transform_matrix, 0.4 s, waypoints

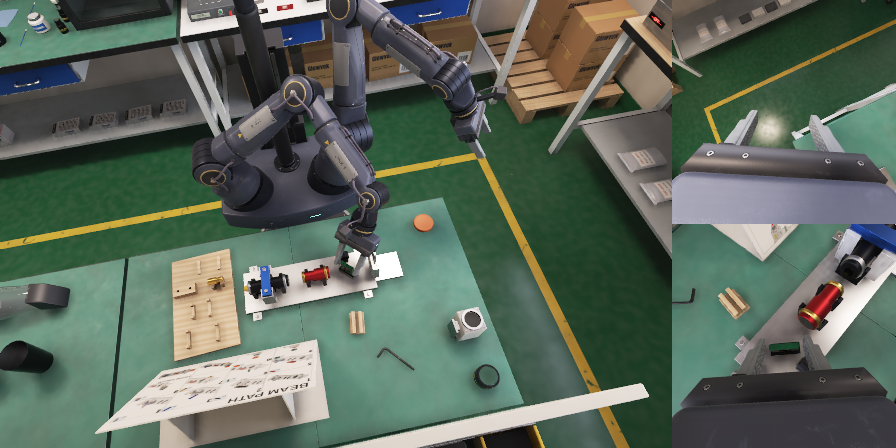R 398 124 68, 41 -41 -81, -71 -70 0, 53. L 204 540 254, 21 50 -84, 86 -50 -8, 74. Base. Camera 820 74 1049, -50 4 -87, 18 98 -6
right matrix: 0.571 -0.713 0.407 0.398 -0.581 -0.701 -0.413 0.124 0.580 -0.001 -0.815 0.068; gripper: 0.053
left matrix: 0.458 0.864 0.210 0.204 0.708 -0.497 0.501 0.540 0.537 -0.081 -0.840 0.254; gripper: 0.074
base: 0.000 0.000 0.000

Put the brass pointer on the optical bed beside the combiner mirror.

right matrix: 0.568 -0.719 0.401 0.384 -0.599 -0.695 -0.398 0.126 0.565 -0.014 -0.825 0.096
left matrix: 0.706 0.685 0.181 0.252 0.527 -0.679 0.511 0.519 0.473 -0.265 -0.840 0.244
